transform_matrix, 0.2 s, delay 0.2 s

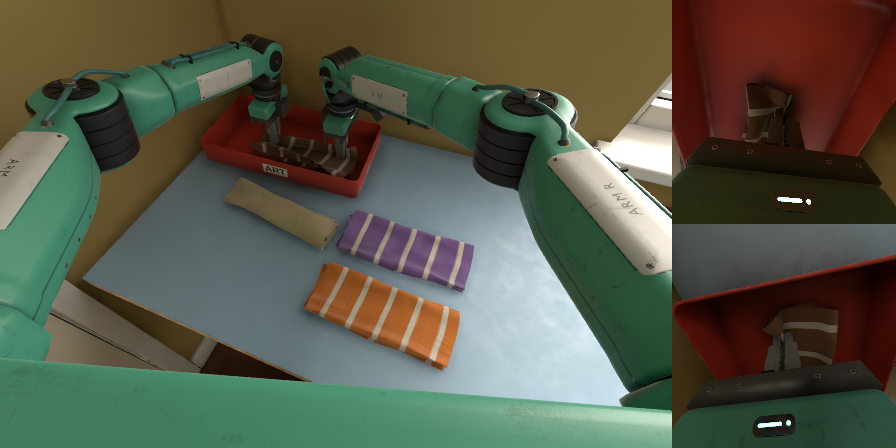R 747 37 25, 1 -1 -100, -96 27 -1, 4. L 792 211 22, 0 0 -100, 96 -27 0, 5. Base. Head 4 54. Camera 130 6 575, 58 4 -81, 7 -100 0
right matrix: -0.273 -0.962 0.008 0.747 -0.962 0.273 -0.006 0.037 0.003 -0.010 -1.000 0.025; gripper: 0.004
left matrix: 0.268 0.963 -0.003 0.792 0.963 -0.268 0.005 0.211 0.004 -0.004 -1.000 0.022; gripper: 0.005
base: 0.000 0.000 0.000
head: 0.071 0.942

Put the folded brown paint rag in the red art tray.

right matrix: -0.265 -0.964 0.007 0.750 -0.964 0.265 -0.006 0.036 0.004 -0.009 -1.000 0.025
left matrix: 0.268 0.963 -0.002 0.792 0.963 -0.268 0.005 0.211 0.004 -0.003 -1.000 0.021; gripper: 0.004
base: 0.000 0.000 0.001
